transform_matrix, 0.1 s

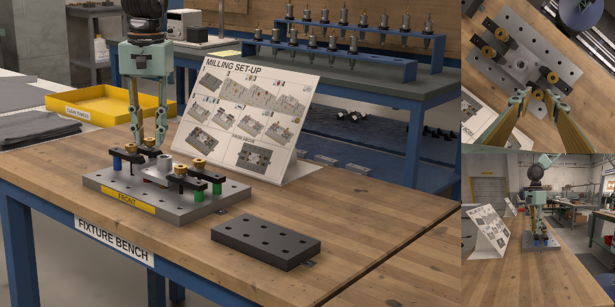R 870 120 970, 0 0 -100, -53 85 0, 38. Camera -124 -1056 1436, 70 63 -32, 67 -74 1
matrix: -0.850 -0.527 0.001 0.870 -0.527 0.850 -0.003 0.120 0.001 -0.003 -1.000 0.970; gripper: 0.038

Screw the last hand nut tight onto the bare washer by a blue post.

matrix: -0.610 -0.792 0.002 0.870 -0.792 0.610 -0.002 0.120 0.001 -0.003 -1.000 0.970
